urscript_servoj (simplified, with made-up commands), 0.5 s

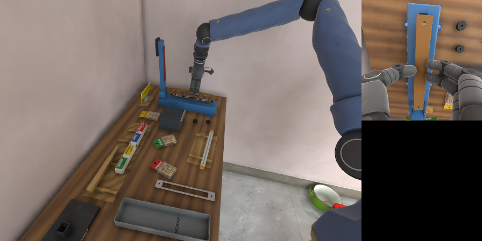R joints 13 126 -44 93 -59 32 18, 381 -948 116, 1 -1 -100, 39 92 0, 18, tips 0 -22 158, 15 19 160, -15 19 160. Torso joints 513. Base. Camera 683 -1 679, -19 -76 -62, -98 18 7
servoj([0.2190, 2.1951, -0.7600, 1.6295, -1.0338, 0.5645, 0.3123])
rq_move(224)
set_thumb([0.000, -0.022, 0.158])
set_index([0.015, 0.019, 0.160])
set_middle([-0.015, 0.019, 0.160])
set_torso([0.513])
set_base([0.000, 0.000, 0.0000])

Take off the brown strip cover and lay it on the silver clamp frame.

servoj([0.2630, 2.2307, -0.6393, 1.8455, -1.0872, 0.5141, 0.5071])
rq_move(249)
set_thumb([0.000, -0.020, 0.157])
set_index([0.015, 0.016, 0.158])
set_middle([-0.015, 0.016, 0.159])
set_base([0.000, 0.000, 0.0002])
